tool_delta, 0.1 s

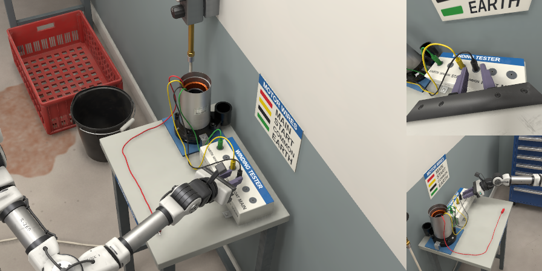R 118 1456 1174, 60 43 68, 75 0 -66, 28. Camera 1547, 2 74 67, 100 -2 0

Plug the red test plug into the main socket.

R497491466503490492500
